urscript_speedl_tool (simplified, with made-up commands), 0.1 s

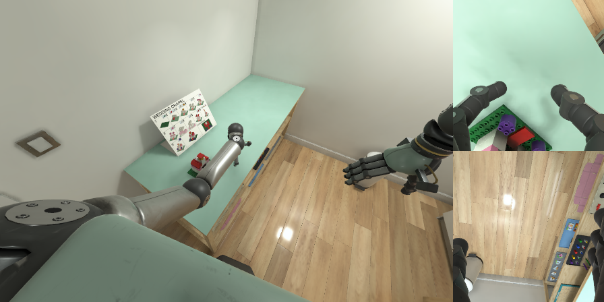R 446 400 223, 0 100 0, -94 0 34, 126, tips 0 -75 145, 23 74 147, 0 74 147, -23 74 147. L 42 712 550, 0 100 3, 21 3 -98, 46, tips 0 33 145, 23 -101 131, 0 -31 146, -23 -103 129. Base. Head 20 49. Camera 799, 0 76 66, 100 0 0

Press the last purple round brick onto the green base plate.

halt
